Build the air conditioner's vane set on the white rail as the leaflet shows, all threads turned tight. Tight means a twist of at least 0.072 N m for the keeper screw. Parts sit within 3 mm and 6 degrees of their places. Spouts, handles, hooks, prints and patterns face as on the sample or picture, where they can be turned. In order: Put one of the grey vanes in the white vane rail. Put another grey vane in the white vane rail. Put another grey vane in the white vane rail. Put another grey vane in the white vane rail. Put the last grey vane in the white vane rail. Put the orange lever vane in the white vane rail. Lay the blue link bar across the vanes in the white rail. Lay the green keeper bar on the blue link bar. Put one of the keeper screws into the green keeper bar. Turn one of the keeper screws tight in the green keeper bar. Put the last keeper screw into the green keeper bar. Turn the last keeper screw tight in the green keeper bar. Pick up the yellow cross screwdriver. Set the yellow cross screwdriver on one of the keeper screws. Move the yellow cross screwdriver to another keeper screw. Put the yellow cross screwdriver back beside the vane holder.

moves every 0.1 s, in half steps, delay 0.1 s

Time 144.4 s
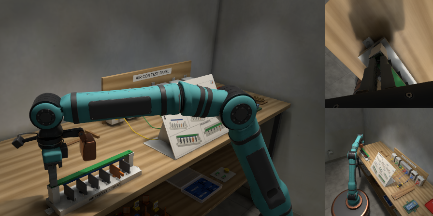C521 R425645447500600500459500591008

R503496499500476500510
R503496499500450500508
R504496500500414500500
R504496500500390500500
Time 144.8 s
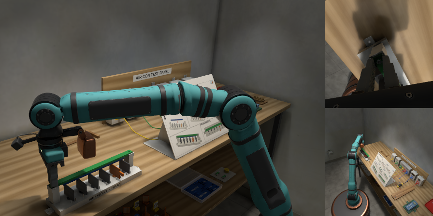C521 R425645447501600500442500582016

R503496500499374502500
R503498500498370501500
R503498501500370500500
R502496501501370502500
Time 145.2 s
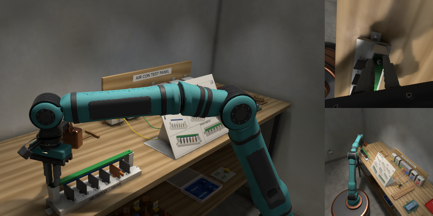C521 R425645447501600500402501518016

R502496500500370502500
R504496499500370502500
R503496499499368502500
R503496499499368502500
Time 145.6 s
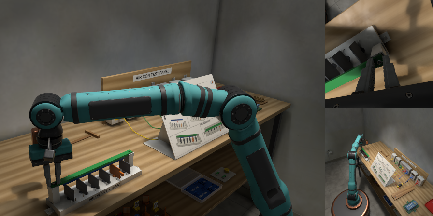C521 R425645447500600500420500440016

R503496500500370500500
R503496500500370500500
R502498499500380500500
R502498502498400500500
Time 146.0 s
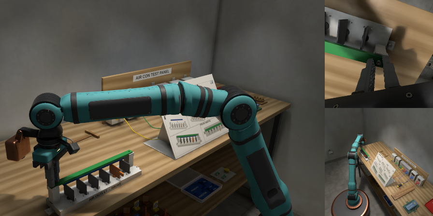C521 R425645447500600500489500401016

R504496500498440500484
R504496501500496502500
R502496498500550500500
R502496498500594500500
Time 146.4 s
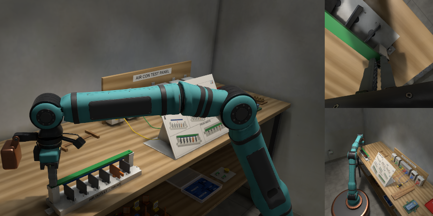C521 R425645447500600500518500402008

R502496500500618500500
R502496500500628500500
R502496501500630500500
R503496501500630500500
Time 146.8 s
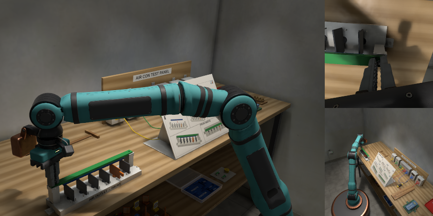C521 R425645447500600500449500414008

R503496500502630499500
R504496501501630498500
R504496500501632498500
R504496501503632499500
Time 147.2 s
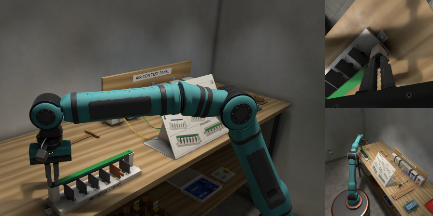C521 R424645447500600499402500479008

R504496500502630498500
R504496500502630498500
R504496499500630500500
R504496500500614500500
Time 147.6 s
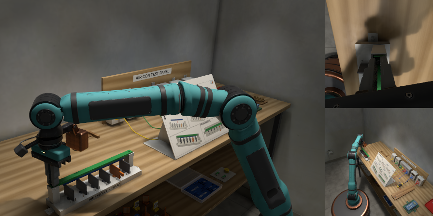C521 R424645447500600500418500557008

R504496499499590498500
R504496498498556499500
R503496499
R503496499500508500500
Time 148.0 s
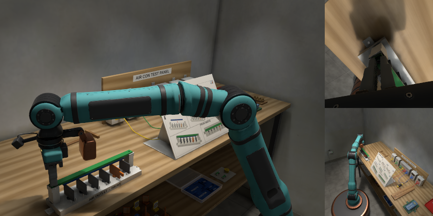C521 R425645447500600500457500590008

hold
hold
R504496500500500500510
R504496500500500500509
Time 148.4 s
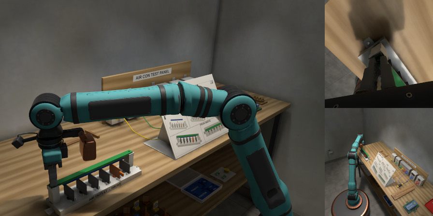C521 R425645447501600500459500591008

hold
hold
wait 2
R503482499
R505464502500498500500
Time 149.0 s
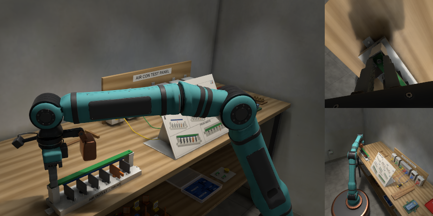C521 R425645447501600500459500591017

R524444515499488502500
R551438532499476502500
R590448557499460502500
R619468575500446500500
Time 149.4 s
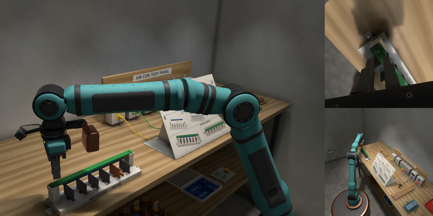C521 R428637449500600500453500588017

R635482586500436500500
R639486588500434500500
R642488589501434499500
R641488590502434499500
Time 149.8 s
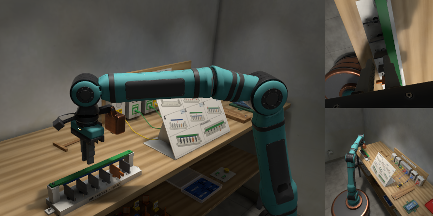C521 R450633464500600499424501565017

R641488590502434499500
R641488589500434500500
R642488590501434502500
R641488591502434501500
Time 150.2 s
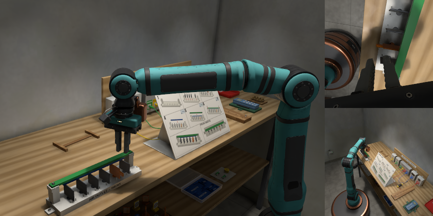C521 R475632480500600499404501529017

R640488591502434500500
R639488592502432500500
R636490594500432500500
R635490598502432500500
